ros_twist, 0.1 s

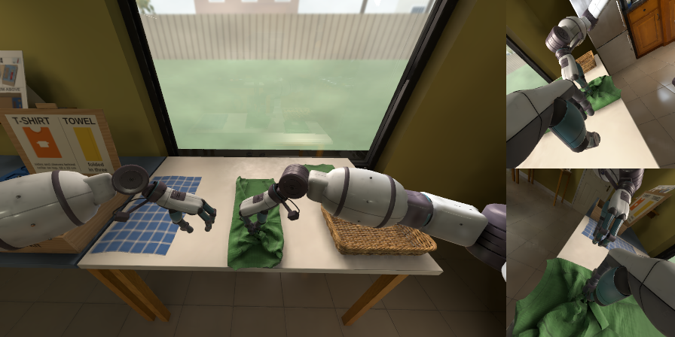R 612 -1 51, 0 1 -100, 16 99 1, 0, tips 21 52 154, 32 62 155, 5 63 155. L 591 187 87, 1 -14 -99, -13 98 -14, 40, tips 21 -28 153, 30 -88 155, 6 -88 155. Base. Head 0 35. Camera 232 0 581, 82 0 -57, 0 -100 0

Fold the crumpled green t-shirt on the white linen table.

right_twist: {linear: {x: 0.036, y: 0.037, z: -0.010}, angular: {x: 0.00, y: 0.00, z: 0.00}}
right_gripper: {position: 0.000}
right_thumb: {thumb_x: 0.000, thumb_y: 0.000, thumb_z: 0.000}
right_index: {index_x: 0.000, index_y: 0.000, index_z: 0.000}
right_middle: {middle_x: 0.000, middle_y: 0.000, middle_z: 0.000}
left_twist: {linear: {x: 0.000, y: 0.000, z: 0.000}, angular: {x: 0.00, y: 0.00, z: 0.00}}
left_gripper: {position: 0.040}
left_thumb: {thumb_x: 0.000, thumb_y: 0.000, thumb_z: 0.000}
left_index: {index_x: 0.000, index_y: 0.000, index_z: 0.000}
left_middle: {middle_x: 0.000, middle_y: 0.000, middle_z: 0.000}
cmd_vel: {linear: {x: 0.000, y: 0.000}, angular: {z: 0.00}}
head: {pan: 0.00, tilt: 0.00}
